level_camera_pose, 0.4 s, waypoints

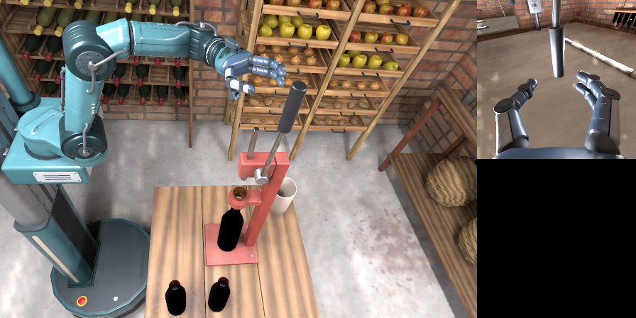R 93 337 443, 56 -22 -80, 82 -1 58, 56, tips 0 -36 122, 10 35 123, -10 35 123. Camera 1091, 10 78 61, 99 -13 0
R523584361556478420582499558056t500500500i500500500m500500500

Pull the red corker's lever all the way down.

done
